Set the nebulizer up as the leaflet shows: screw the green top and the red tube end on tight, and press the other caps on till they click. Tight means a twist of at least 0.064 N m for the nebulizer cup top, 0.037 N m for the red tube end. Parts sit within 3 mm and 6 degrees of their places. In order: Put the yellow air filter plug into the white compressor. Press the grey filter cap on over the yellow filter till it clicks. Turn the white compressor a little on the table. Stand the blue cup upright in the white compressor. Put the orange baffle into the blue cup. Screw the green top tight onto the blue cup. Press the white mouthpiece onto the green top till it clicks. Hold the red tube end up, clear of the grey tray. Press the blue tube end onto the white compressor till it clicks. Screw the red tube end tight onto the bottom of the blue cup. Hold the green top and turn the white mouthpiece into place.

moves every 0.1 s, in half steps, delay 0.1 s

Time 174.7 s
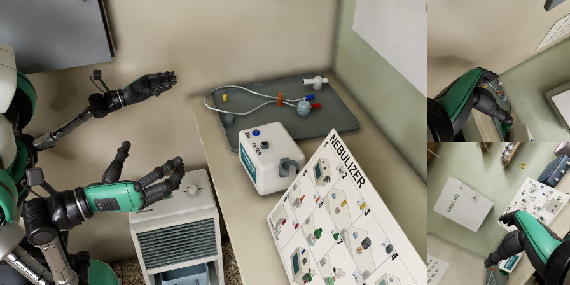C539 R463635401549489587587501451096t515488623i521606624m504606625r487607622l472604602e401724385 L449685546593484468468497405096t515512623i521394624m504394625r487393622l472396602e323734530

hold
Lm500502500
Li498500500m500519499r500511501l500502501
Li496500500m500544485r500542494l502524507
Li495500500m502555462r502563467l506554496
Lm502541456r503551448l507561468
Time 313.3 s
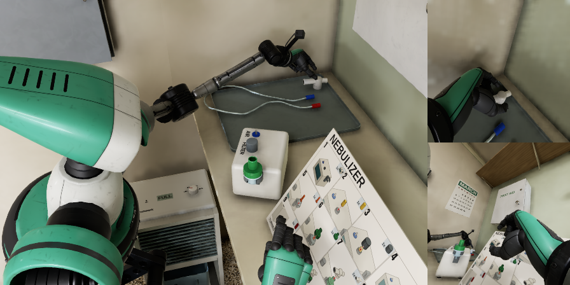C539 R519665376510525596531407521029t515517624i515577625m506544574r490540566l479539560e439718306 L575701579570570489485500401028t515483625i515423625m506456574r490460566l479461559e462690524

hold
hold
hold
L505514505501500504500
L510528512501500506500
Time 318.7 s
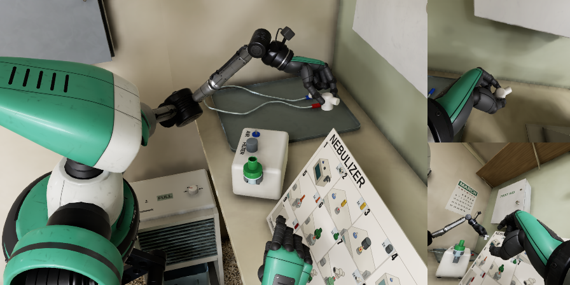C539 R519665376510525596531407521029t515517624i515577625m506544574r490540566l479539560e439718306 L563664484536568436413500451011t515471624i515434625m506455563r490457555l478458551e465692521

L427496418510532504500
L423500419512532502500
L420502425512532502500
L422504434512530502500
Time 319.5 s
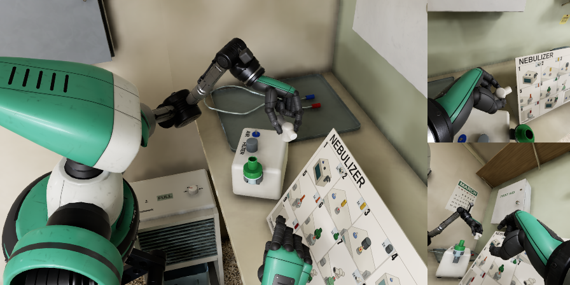C539 R519665376510525596531407521029t515517624i515577625m506544574r490540566l479539560e439718306 L533665455508578438401502489011t515471624i515434625m506455563r490457555l478458551e464693521

hold
hold
B499500500
B490499497
B476498491
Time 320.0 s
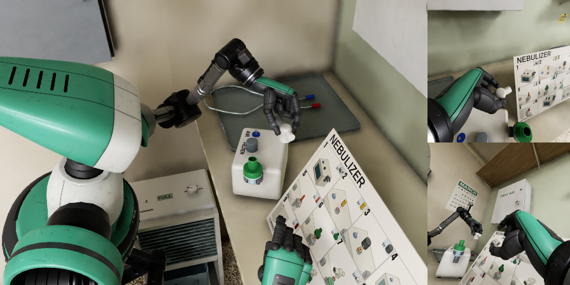C539 R519665376510525596531407521029t515517624i515577625m506544574r490540566l479539560e439718306 L532665454508578438401501489011t515471624i515434625m506455563r490457555l478458551e464693521

B461496486
B456496484
B460496487
B475498491
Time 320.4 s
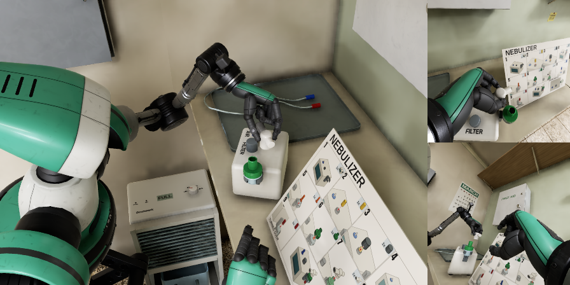C539 R504665371513525596531407520029t515517624i515577625m506544574r490540566l479539560e422718303 L520665449506578438400501492011t515471624i515434625m506455563r490457555l478458551e455693518

hold
hold
hold
hold
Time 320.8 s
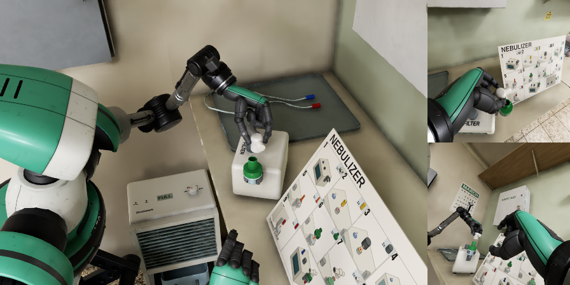C539 R498665370515525596532407520029t515517624i515577625m506544574r490540566l479539560e414718303 L515666447505578438400501494011t515471624i515434625m506455563r490457555l478458551e450693517

hold
hold
hold
hold
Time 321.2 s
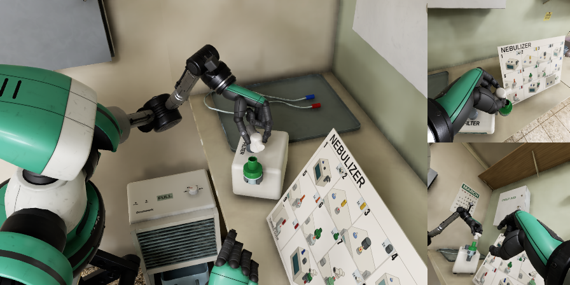C539 R497665369515525596531407520029t515517624i515577625m506544574r490540566l479539560e414718303 L514665447505578438400502494011t515471624i515434625m506455563r490457555l478458551e450693517

hold
hold
L493502491502498500500
L488506480502498498500
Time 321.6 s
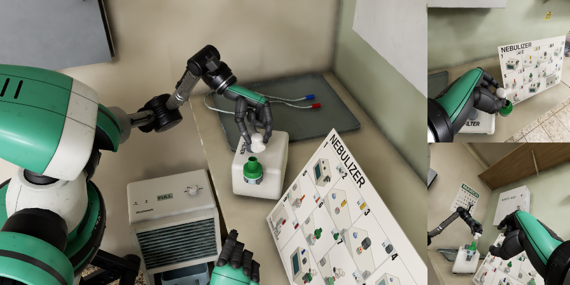C539 R497665369515525596532407520029t515517624i515577625m506544574r490540566l479539560e414718303 L515665447505578438400501494011t515471624i515434625m506455563r490457555l478458551e450693517

L487508474504498499500
L487508476504498499500
L492510485
L495514493
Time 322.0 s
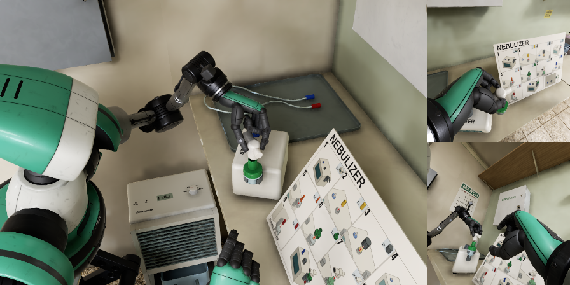C539 R497665369515525596532407520029t515517624i515577625m506544574r490540566l479539560e414718303 L512667442507580440400503492011t515471624i515434625m506455563r490457555l478458551e451693516

L498510498
L500504498
L500504498
L502504500
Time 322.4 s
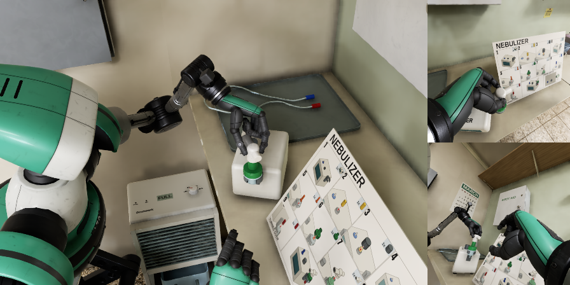C539 R497665370515525596532407520029t515517624i515577625m506544574r490540566l479539560e414718303 L512668442507580440400503492011t515471624i515434625m506455563r490457555l478458551e450694516

L500504502
L498504502
hold
L498506498
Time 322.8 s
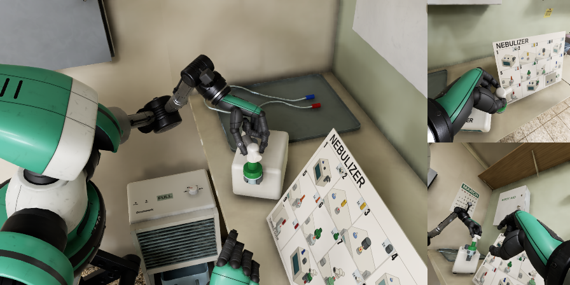C539 R497665369515525596532407520029t515517624i515577625m506544574r490540566l479539560e414718303 L512668442507580440400503492011t516471624i516434625m506455563r490457555l478458551e450694516

L498512498
L500516498
hold
L500512498502500502500
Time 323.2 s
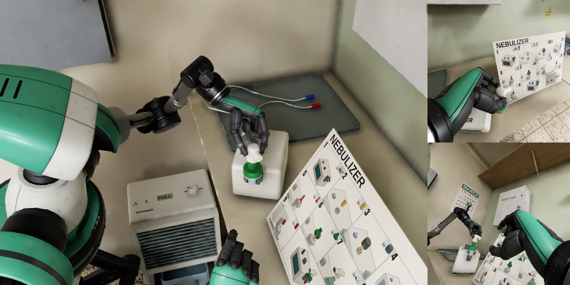C539 R497665370515525596531407520029t515517624i515577625m506544574r490540566l479539560e414718303 L512669442508579440400503492010t518469624i515433625m506455563r490457555l478458551e449695517

Lt498484495
hold
hold
L498500498
L496490498
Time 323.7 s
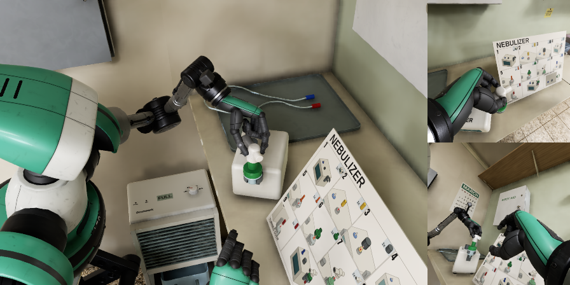C539 R497665369515525596532407520029t515517624i515577625m506544574r490540566l479539560e414718303 L512669442507579440400503492010t518469623i515432625m506455563r490457555l478458551e449695517

L497490496
L498492498t499483495i503522493
hold
hold
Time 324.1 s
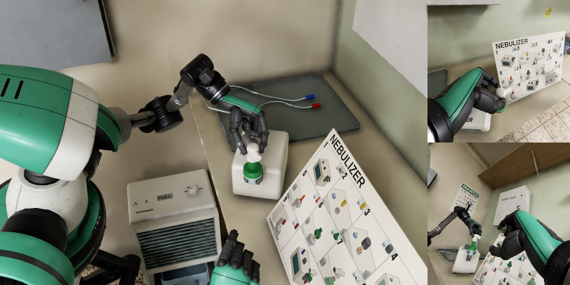C539 R497665369515525596532407520029t515517624i515577625m506544574r490540566l479539560e414718303 L512668441507580440400502492011t515470624i515433625m506455563r490457555l478458551e451694516

hold
Lt502480494i503519493
hold
hold
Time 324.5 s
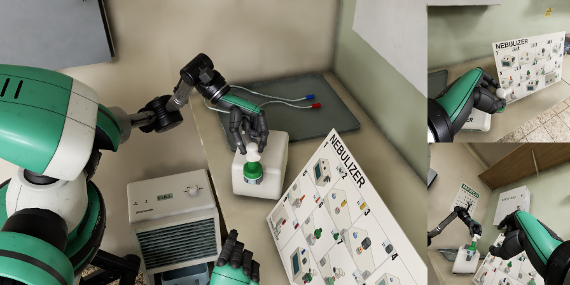C539 R497665370515525596532407520029t515517624i515577625m506544574r490540566l479539560e414718303 L512668442507580440400502492012t514471624i515434625m506455563r490457555l478458551e451693516

L502502502496500503500
L502502502493500505500
L502502500
L500500500498500502500
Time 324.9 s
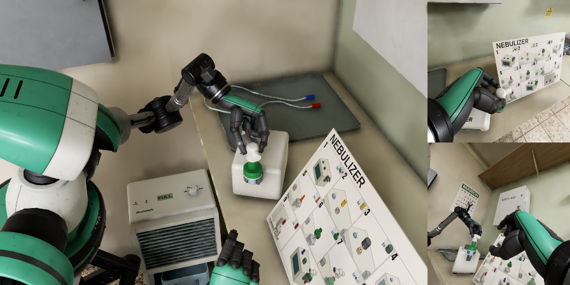C539 R497665369515525596532407520029t515517624i515577625m506544574r490540566l479539560e414718303 L512668442505578438400500492011t514471624i515434625m506455563r490457555l478458551e450694516

L500502500
L500504500
L500508500
L500508500
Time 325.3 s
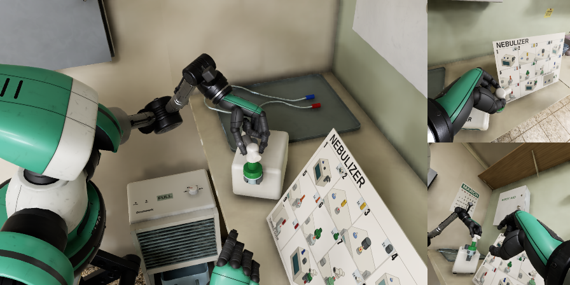C539 R497665369515525596532407520029t515517624i515577625m506544574r490540566l479539560e414718303 L512668442505578437400499492011t514471624i515434625m506455563r490457555l478458551e450695516

L500508500
L500510500
hold
hold
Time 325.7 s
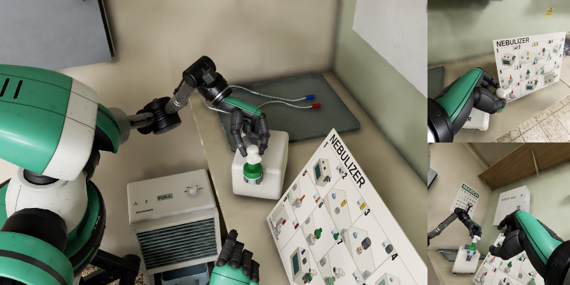C539 R497665369515525596532407520029t515517624i515577625m506544574r490540566l479539560e414718303 L512669442505578437400500492012t515471624i515434625m506455563r490457555l478458551e449695516

hold
hold
L498512500t502476492i504523492r500500501
L498522500t503465485i506533485
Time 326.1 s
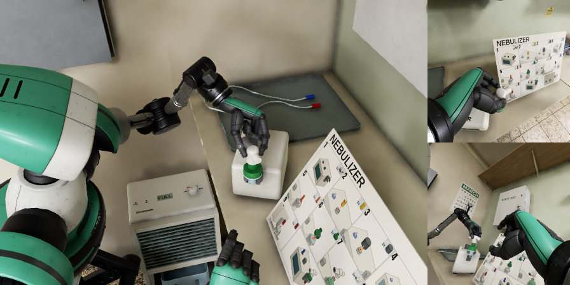C539 R497665369515525596532407520029t515517624i515577625m506544574r490540566l479539560e414718303 L512670442505578437400500492012t515471624i515435625m506455563r490457555l478458551e449696516

L500528500t503464484i506534484
L500532500
L502536500r499500499
L502536498t502464484
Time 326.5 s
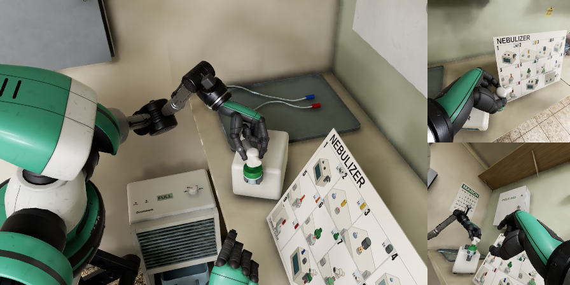C539 R497665369515525596531407520029t515517624i515577625m506544574r490540566l479539560e414718303 L512673442506577437400501492010t517470624i517434625m506455563r490457556l478458551e447697517

L502534498
L502534498
hold
hold
L504532499
